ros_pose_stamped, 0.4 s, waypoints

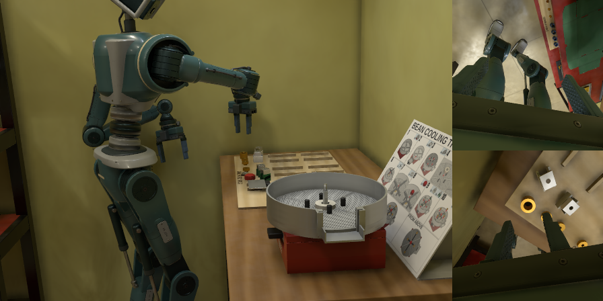R 498 53 125, 0 -1 -100, 34 -94 0, 44. L 227 156 37, 0 -24 -97, 44 -87 22, 110. Base. Camera -621 -1661 549, 50 83 -24, 85 -53 -5
right_pose: {position: {x: 0.4985, y: 0.0528, z: 0.1246}, orientation: {x: 0.985, y: 0.174, z: -0.002, w: 0.003}}
right_gripper: {position: 0.0438}
left_pose: {position: {x: 0.2272, y: 0.1559, z: 0.0368}, orientation: {x: 0.967, y: 0.224, z: -0.026, w: 0.117}}
left_gripper: {position: 0.1100}
base: {forward: 0.0000, left: 0.0000, turn_left: 0.000}

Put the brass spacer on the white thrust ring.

right_pose: {position: {x: 0.4939, y: 0.0508, z: 0.0304}, orientation: {x: 0.985, y: 0.175, z: 0.000, w: 0.002}}
left_pose: {position: {x: 0.2272, y: 0.1559, z: 0.0367}, orientation: {x: 0.967, y: 0.223, z: -0.026, w: 0.117}}
base: {forward: -0.0001, left: -0.0002, turn_left: 0.000}
